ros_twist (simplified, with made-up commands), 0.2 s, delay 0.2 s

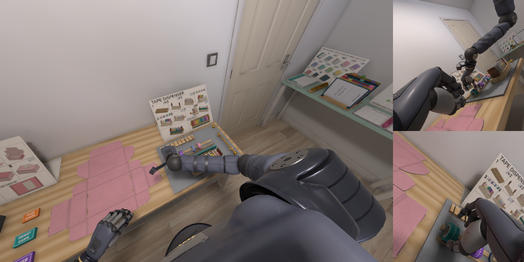R 543 -125 66, 23 -3 -97, 97 -10 23, 36, tips 15 12 125, 16 82 126, 6 44 74, -10 40 66, -21 39 59. L 340 131 132, 38 -69 -62, -30 54 -79, 5, tips 15 -37 125, 21 -57 125, 4 -57 126, -13 -58 122, -28 -59 109. Base. Head -34 49. Camera 115 -44 759, 55 -37 -75, -57 -83 0

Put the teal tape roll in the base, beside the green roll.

right_twist: {linear: {x: -0.003, y: -0.001, z: -0.016}, angular: {x: 0.00, y: 0.00, z: 0.00}}
right_gripper: {position: 0.036}
right_thumb: {thumb_x: 0.000, thumb_y: 0.000, thumb_z: 0.000}
right_index: {index_x: 0.000, index_y: 0.000, index_z: 0.000}
right_middle: {middle_x: 0.000, middle_y: 0.000, middle_z: 0.000}
right_ring: {ring_x: 0.000, ring_y: 0.000, ring_z: 0.000}
right_little: {little_x: 0.000, little_y: 0.000, little_z: 0.000}
left_twist: {linear: {x: 0.000, y: 0.000, z: 0.000}, angular: {x: 0.00, y: 0.00, z: 0.00}}
left_gripper: {position: 0.005}
left_thumb: {thumb_x: 0.000, thumb_y: 0.000, thumb_z: 0.000}
left_index: {index_x: 0.000, index_y: 0.000, index_z: 0.000}
left_middle: {middle_x: 0.000, middle_y: 0.000, middle_z: 0.000}
left_ring: {ring_x: 0.000, ring_y: 0.000, ring_z: 0.000}
left_little: {little_x: 0.000, little_y: 0.000, little_z: 0.000}
cmd_vel: {linear: {x: 0.000, y: 0.000}, angular: {z: 0.00}}
head: {pan: 0.00, tilt: 0.00}
